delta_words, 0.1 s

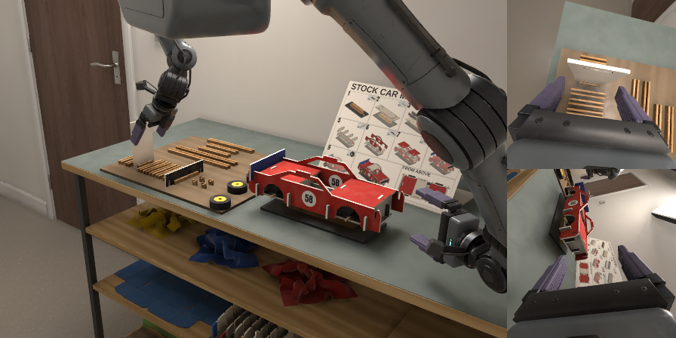R 339 480 965, -40 0 91, 0 -100 0, 94. L -317 495 1539, -45 82 36, 62 0 79, 94. Base. Camera 610, 0 37 93, 100 0 0

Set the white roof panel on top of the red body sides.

R right 0 L left 2 down 4 away 2 B500500500
